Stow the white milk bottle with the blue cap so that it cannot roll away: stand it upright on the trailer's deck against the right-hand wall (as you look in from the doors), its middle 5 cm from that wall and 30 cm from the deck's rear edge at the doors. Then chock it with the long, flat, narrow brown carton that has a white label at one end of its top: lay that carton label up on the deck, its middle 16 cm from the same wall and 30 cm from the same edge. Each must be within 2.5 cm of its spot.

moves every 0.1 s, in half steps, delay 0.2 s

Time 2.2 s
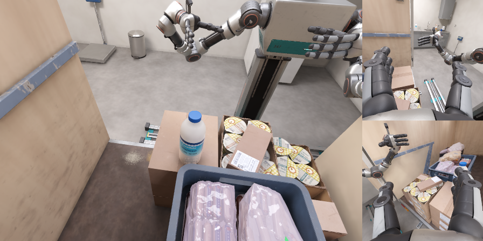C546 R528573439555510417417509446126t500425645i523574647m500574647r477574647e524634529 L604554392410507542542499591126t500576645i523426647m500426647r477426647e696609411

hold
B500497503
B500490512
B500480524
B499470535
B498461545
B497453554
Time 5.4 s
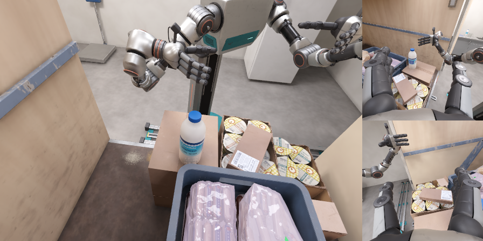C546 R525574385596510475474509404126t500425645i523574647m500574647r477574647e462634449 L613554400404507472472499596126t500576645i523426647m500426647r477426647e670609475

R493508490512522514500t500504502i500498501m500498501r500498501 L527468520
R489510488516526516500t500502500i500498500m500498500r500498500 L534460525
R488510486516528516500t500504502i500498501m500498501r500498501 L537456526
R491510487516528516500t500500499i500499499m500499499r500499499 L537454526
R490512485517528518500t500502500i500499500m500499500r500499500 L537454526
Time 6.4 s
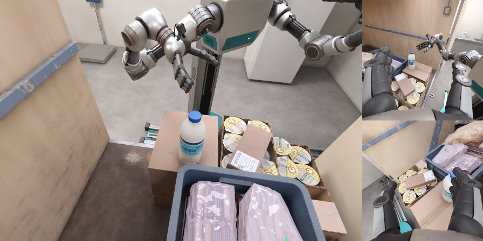C546 R519580377567546442428518433121t500432647i523570648m500570648r477570648e449618452 L630534411404507472472499596126t500576645i523426647m500426647r477426647e681598476

R491512484516528516500t500511502i500495501m500495501r500495501
R491510484516528516500t500499499i500500499m500500499r500500499
R491510484517528518500t500502500i500498500m500498500r500498500
R491510484517528518500t500495498i500501499m500501499r500501499
R491512484516528516500t500499499
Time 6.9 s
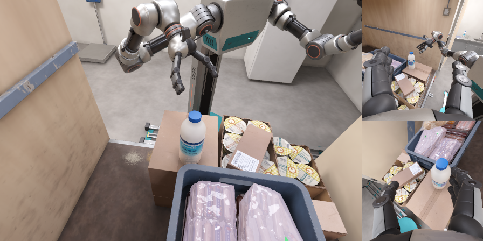C546 R516584373541565436411514457114t500435647i523567647m500567647r477567647e445604446 L630534411404507472472499596126t500576645i523426647m500426647r477426647e681597476

R491512484516528516500t500506501i500496501m500496501r500496501
R491512484517528518500t500499499i500501500m500501500r500501500
R491510484516526516500t500504500i500498500m500498500r500498500
R493508488512522514500t500497498i500500499m500500499r500500499
R495506491507516510500t500502500i500499500m500499500r500499500
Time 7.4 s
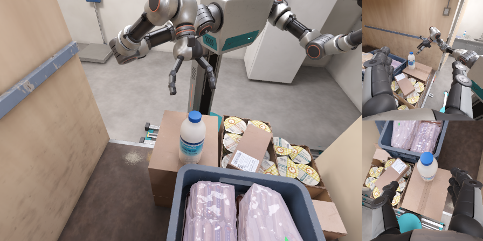C546 R513587368513579440401504484112t500436646i523566647m500566647r477566647e445589436 L630534411404507472472499596126t500576645i523426647m500426647r477426647e681597476

R498502496505508504500t500509501i500496501m500496501r500496501
Rt500497499i500500499m500500499r500500499 L498500501
R500500500t500495499i500501499m500501499r500501499
hold
R501504497t500499500i500501500m500501500r500501500
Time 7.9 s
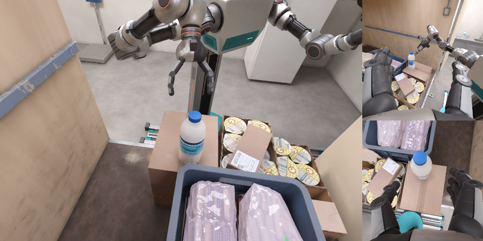C546 R512588367505582443400500491110t500436646i523564647m500564647r477564647e446584433 L630534411404507472472499596126t500576645i523426647m500426647r477426647e681597476

R501520486i500499500m500499500r500499500
R504540473t500503500i500497500m500497500r500497500
R506558460t500504500i500498500m500498500r500498500
R505568451t500512501i500494501m500494501r500494501
R505570451t500502499i500496500m500496500r500496500e500496500
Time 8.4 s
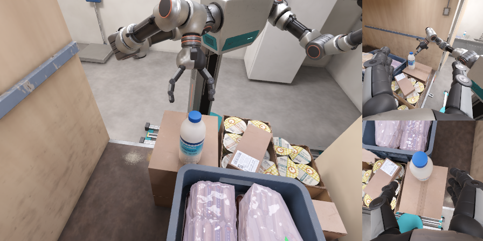C546 R513596362505582443400500491108t500437645i523563647m500563647r477563647e446585434 L630534412404507472472499596126t500576645i523426647m500426647r477426647e681597476

R506566456t500500499i500496500m500496500r500496500e501492497
R503554464t500499499i500496499m500496499r500496499e503496496
R503542471t500501500i500496500m500496500r500496500e503496496
R504534477t500503500i500496500m500496500r500496500e501496497
R501528481t500504500e503492494
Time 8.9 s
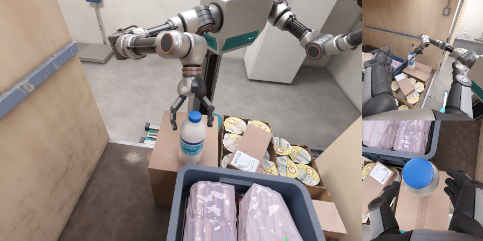C546 R514611351505582443400500491098t500440645i523556647m500556647r477556647e446584433 L630534411404507472472499596126t500576645i523426647m500426647r477426647e681597476

R500516488t500504500e501496497
Rt500505500i500497500m500497500r500497500
Rt500501500i500499500m500499500r500499500
Rt500504500i500497500m500497500r500497500
Rt500514500i500492500m500492500r500492500
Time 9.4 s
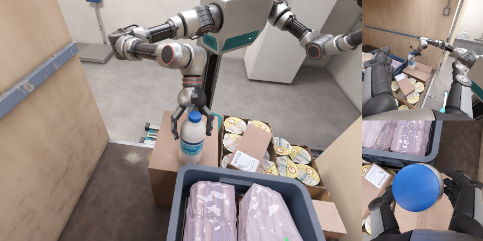C546 R514617348505582443400500491089t500445645i523552647m500552647r477552647e447583432 L630534411404507472472499596126t500576645i523426647m500426647r477426647e681597476

Rt500503500i500495500m500495500r500495500
Rt500497500i500492500m500492500r500492500
Ri500490500m500501500r500490500
Rt500511500i500495500m500495500r500495500
Rt500525498i500492499m500490499r500491499
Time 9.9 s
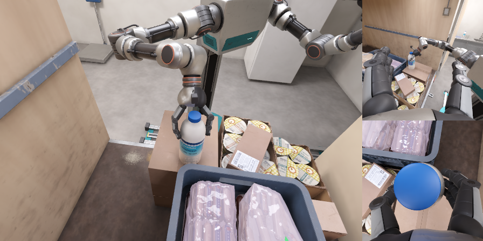C546 R514616348505582443400500491081t500447645i523543647m500546647r477543647e447583432 L630534411404507472472499596126t500576645i523426647m500426647r477426647e681597476

Rt500534496i500489499m500484499r500487499
Rt500530496m500484499r500484499
Rt500532494i500484498m500478498r500478497
Ri500483497m500478497r500477496
hold
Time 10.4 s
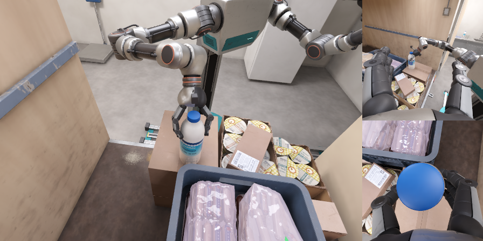C546 R514616348505582443400500491071t500455645i523538646m500544647r477542647e447583432 L630534411404507472472499596126t500576645i523426647m500426647r477426647e681597476

Ri500486498r500480497
R500496500
R498474501
R494450501500502500500
R473446508500510500500
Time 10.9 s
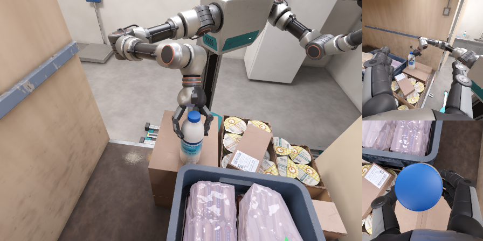C546 R514615348505582443400500491068t500455645i523536646m500541646r477539647e447583432 L630534411404507472472499596126t500576645i523426647m500426647r477426647e681597476

R448452517500518500500
R423472521500526500500t500530494m500483498r500482497
R409492522500532500500
R406502524500534500500
R406502524501534502500
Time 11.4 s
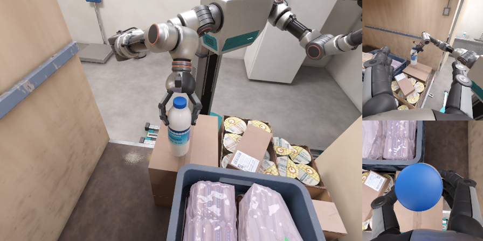C546 R498606352495582443401501510068t500455645i523536646m500541646r477539647e445589438 L630534411404507472472499596126t500576645i523426647m500426647r477426647e681597476

R409500525501534502500e489526538
R409500525501534502500e489522538
R406502524499534503500e493524533
R406502524498534501500e493522533
R408500523500534500500
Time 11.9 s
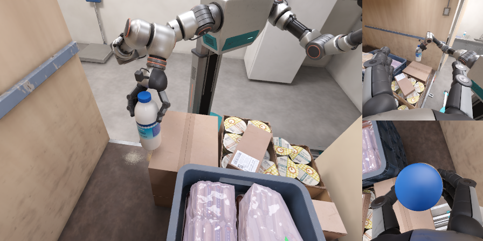C546 R471607358477582448409500541068t500455645i523536646m500541646r477539647e442598449 L630534411404507472472499596126t500576645i523426647m500426647r477426647e681597476

R408500523501534502500
R409500522501534502500
R416500521501532502500
R433500516498526501500
R452498512498518501500
